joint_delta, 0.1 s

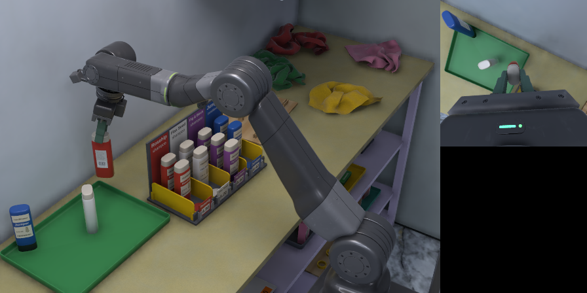R joints -6 50 41 6 76 -23, 772 35 234, 23 13 -97, 48 -88 0, 26. Torso joints 433. Base. Camera -276 1054 1212, 45 -68 -58, -83 -56 0

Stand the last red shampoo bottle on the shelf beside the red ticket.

R485458560474475607496 B500500500
